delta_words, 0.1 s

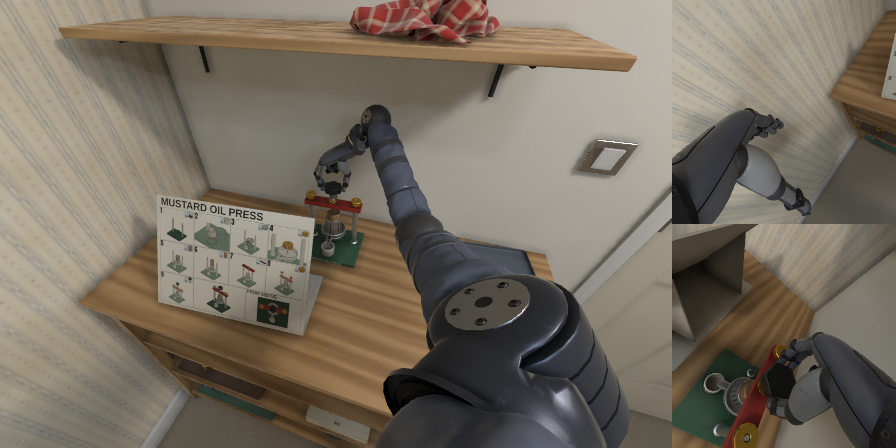R -8 445 678, 0 100 -1, -96 0 27, 42, tips 15 18 124, 25 75 125, 6 75 125, -10 41 63, -21 40 56. L -543 242 75, 0 100 0, 73 0 -68, 96, tips 15 12 123, 21 -106 124, 4 -106 125, -13 -107 122, -28 -104 102. Base. Head -47 41. Camera 670, 0 66 75, 100 0 0

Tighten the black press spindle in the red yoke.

R right 0 cw 28 close 14t502525494i498486497m500488497r500500497l500500498 L left 1 E501500
